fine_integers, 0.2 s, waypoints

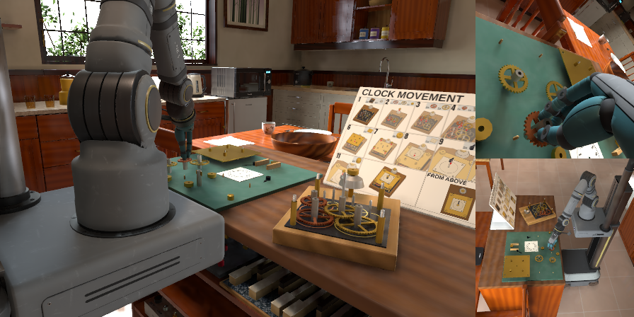R 380 314 82, 3 3 -100, 75 66 4, 4, tips 11 30 105, 21 47 106, 6 46 105. Base. Camera -146 -468 323, 66 71 -26, 74 -68 1
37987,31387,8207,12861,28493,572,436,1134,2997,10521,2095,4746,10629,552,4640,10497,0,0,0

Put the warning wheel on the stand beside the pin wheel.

38382,29361,13604,14099,27875,548,0,1414,3998,10199,1896,4001,10382,532,4432,10388,0,4,1
